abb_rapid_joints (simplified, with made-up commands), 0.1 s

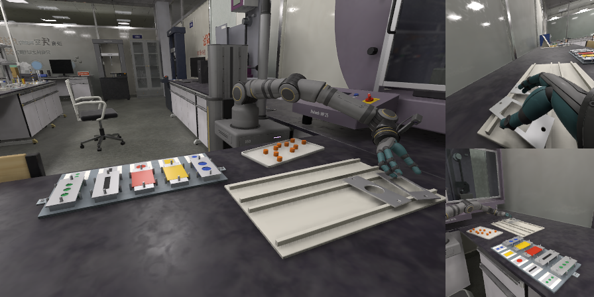R joints -13 75 29 42 76 -72 -11, 731 113 854, 83 -6 -55, 0 -99 12, 69, tips 13 -2 105, 18 80 105, 3 80 106. Torso joints 460. Base. Camera 1048 -503 1112, -87 34 -35, 37 93 -1
MoveAbsJ [-13.4,74.8,29.1,41.8,76.3,-71.7,-10.9], v10, fine, tool0;
g_MoveTo 69.4;
Set_thumb [13.0,-1.8,104.6];
Set_index [17.7,79.9,105.3];
Set_middle [3.4,80.5,105.5];
Set_torso [459.9];
Set_base [0.0,0.0,0.0];

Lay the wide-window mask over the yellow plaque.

MoveAbsJ [-14.3,77.1,28.9,38.8,75.9,-71.2,-11.2], v150, fine, tool0;
g_MoveTo 69.9;
Set_thumb [13.0,-1.7,104.6];
Set_index [17.7,80.1,105.3];
Set_middle [3.3,80.4,106.0];
Set_base [0.0,-0.1,0.0];
